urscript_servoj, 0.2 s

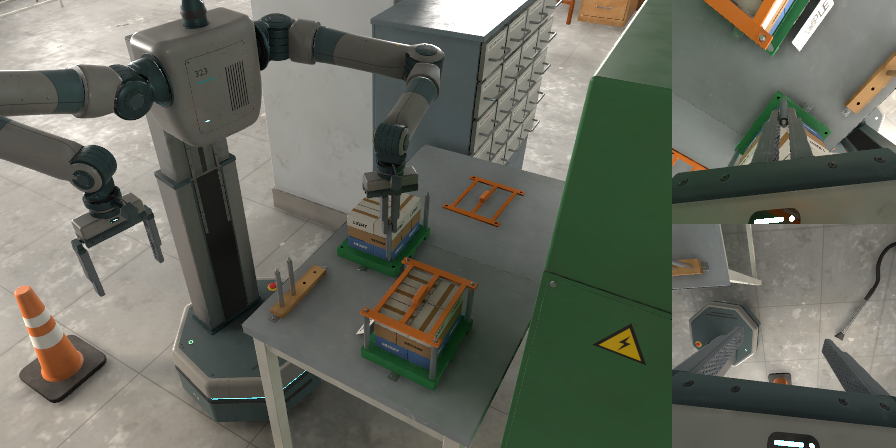R joints -6 111 -6 132 -82 67 -140, 382 -465 283, 0 0 -100, 0 -100 0, 128. L joints 83 31 -94 100 -97 83 37, 599 127 171, 0 0 -100, -54 -84 0, 13. Torso joints 809. Base. Camera 1342 -754 1070, -58 54 -61, 71 71 -4
servoj([-0.1107, 1.9421, -0.1081, 2.2975, -1.4277, 1.1610, -2.4449]) # right
rq_move(0) # right
servoj([1.4458, 0.5376, -1.6417, 1.7478, -1.6991, 1.4557, 0.6517]) # left
rq_move(230) # left
set_torso([0.809])
set_base([0.000, 0.000, 0.0000])

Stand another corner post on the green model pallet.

servoj([-0.1100, 1.9418, -0.1090, 2.2972, -1.4280, 1.1613, -2.4454]) # right
servoj([1.4331, 0.5475, -1.6487, 1.7228, -1.7134, 1.4407, 0.6109]) # left
rq_move(255) # left
